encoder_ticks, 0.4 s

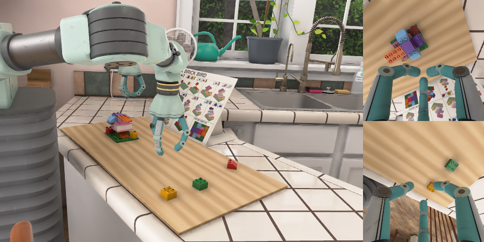R joints 107 45 -113 106 -108 92 -77, 485 -242 131, -1 0 -100, 29 -96 0, 47, tips 0 -31 146, 28 16 146, -27 16 147. L joints 85 45 -73 101 -138 130 110, 504 250 166, 0 0 -100, -20 98 0, 15, tips 0 15 132, 13 -8 133, -14 -8 133. Torso joints 352. Base. Camera 204 -989 442, 38 88 -28, 92 -39 5
3268,2560,767,3250,819,3093,1172,47,0,-31,146,28,16,146,-27,16,147,3016,2561,1213,3195,476,3523,3299,15,0,15,132,13,-8,133,-14,-8,133,352,0,0,2048

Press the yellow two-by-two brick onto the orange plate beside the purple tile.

3188,2641,729,3252,762,3009,1146,47,0,-31,146,28,16,147,-27,16,147,3090,2579,1159,3012,493,3513,3113,15,0,15,132,14,-8,133,-14,-8,133,352,0,0,2048
